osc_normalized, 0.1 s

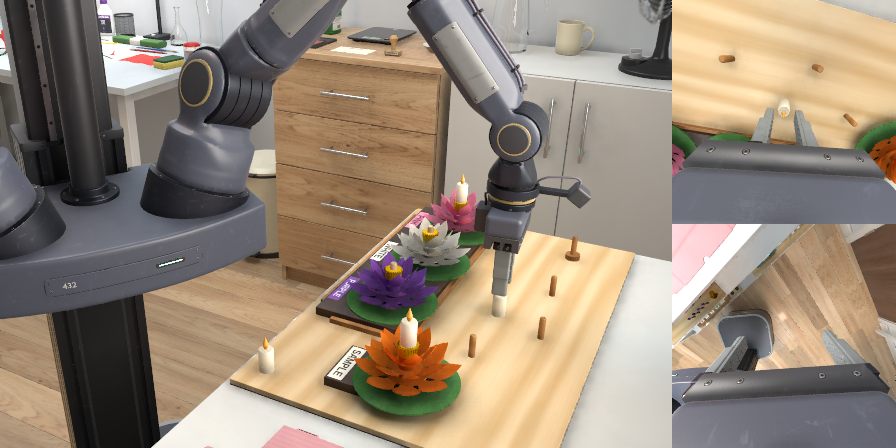R 395 -392 283, 0 0 -100, 0 -100 0, 110. L 406 473 65, -1 0 -100, 63 -77 0, 29. Base. Camera 1106 -193 585, -79 44 -42, 49 87 0

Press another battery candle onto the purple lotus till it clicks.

[0.000, 0.000, 0.000, 0.000, 0.000, 0.000, -1.00, -0.001, 0.001, -0.055, 0.000, 0.000, 0.000, 0.47, 0.000, 0.000, 0.000]
